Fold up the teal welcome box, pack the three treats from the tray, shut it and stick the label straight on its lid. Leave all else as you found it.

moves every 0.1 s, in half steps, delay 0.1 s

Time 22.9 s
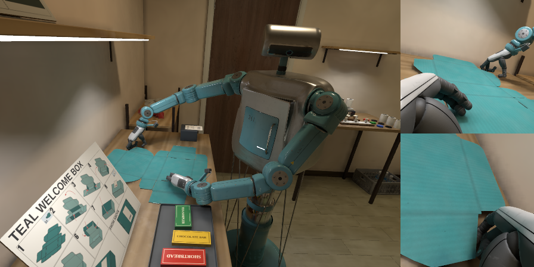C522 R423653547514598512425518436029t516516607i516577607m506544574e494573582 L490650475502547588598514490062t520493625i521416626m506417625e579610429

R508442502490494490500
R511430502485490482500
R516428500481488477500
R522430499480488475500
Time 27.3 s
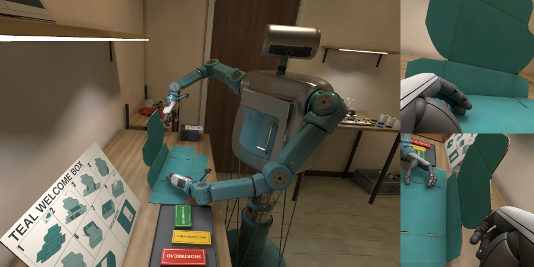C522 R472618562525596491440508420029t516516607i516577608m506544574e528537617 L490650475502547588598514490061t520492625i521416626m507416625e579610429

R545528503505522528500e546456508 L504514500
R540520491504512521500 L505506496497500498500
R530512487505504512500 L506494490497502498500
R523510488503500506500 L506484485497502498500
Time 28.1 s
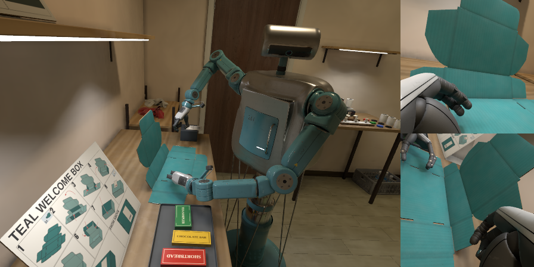C522 R485625559506600495433501426029t516516607i516577608m506544574e532526616 L491645471504551586598513487063t515492624i521414626m504414625e583611423

R528514475503496506500 L507474481490504501500
R531522458507494508500 L509474473482506503500
R530526444507492508500 L510476467477508508500
R513526425506492506500 L512476463472508509500
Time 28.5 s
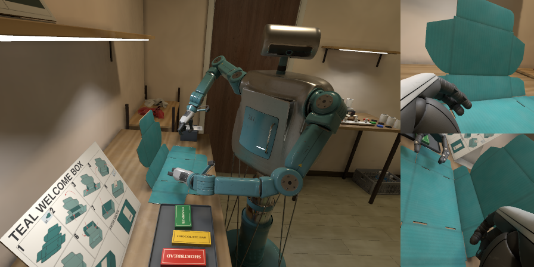C522 R491629551501600499436500423029t516516607i516577608m506544574e536538620 L493639466505560580597515482064t515493624i521414626m504413625e584609416

R496528410502490504500 L515480462467510509500
R488528401500490500500 L513482461464510510500
R489526399500490500500 L511482460466510511500
R502518400497490501500 L514482460466510511500
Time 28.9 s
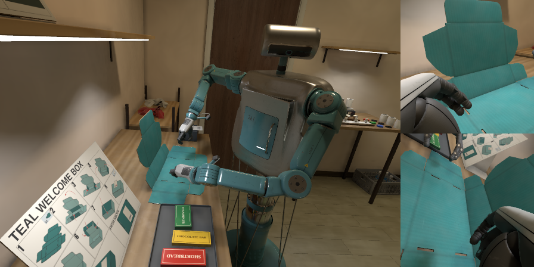C522 R489635531500600500441500419029t516516607i516577608m506544574e517550612 L496636457505579562595516472064t515493624i521414626m504413625e586605407

R518510400496490502500 L516482461464512510500
R531502402494490503500 L515482462464512510500
R541496404493490505500 L515484462464512510500
R545494406493490505500 L515482462466510511500
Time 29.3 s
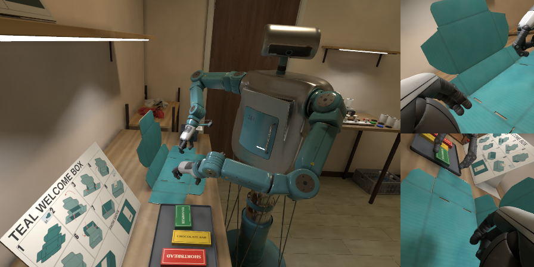C522 R495636510498600497448496415029t516516607i516577608m506544574e502558599 L499633447503592539590514460064t515493624i521414626m504413625e588600400

R545494406494490503500e446540418 L516482461466510511500
R545496406494490503500e450538411 L516484461464510510500e507474467
R543494409494490503500e460538410 L515484462464510510500e506472469
R529496441e477526440 L515484462464510510500
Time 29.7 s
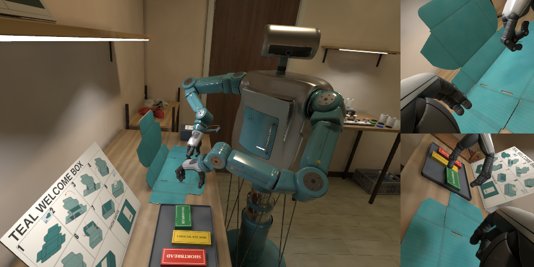C522 R504635489496600492454491412029t516516607i516577608m506544574e491567580 L502629438497599514586510450064t515493624i521414626m504413625e590595393

R512498479497498501500e492510477 L516486463464512510500
L516484463464512510500
R499500502 L515486465467510509500
L510492475478506506500
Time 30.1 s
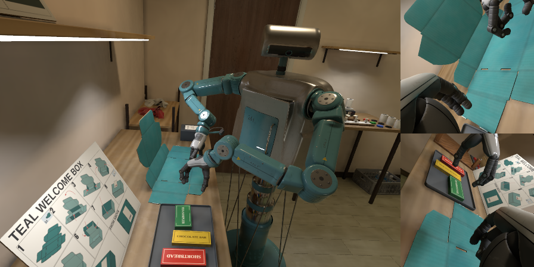C522 R506634487496599491455490411029t516516607i516577608m506544574e490568578 L505626429489599489581502442064t515493624i521414626m504413625e592591388

hold
L500500500
hold
hold
B500501494
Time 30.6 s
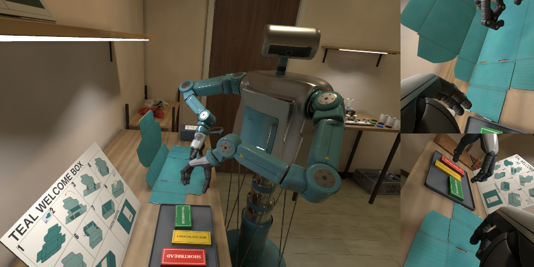C522 R506634487496599491455490411029t516516607i516577608m506544574e490568578 L505626428488598485581501441064t515493624i521414626m504413625e592590387

B501504483
B502508469
B503512457
B503514446
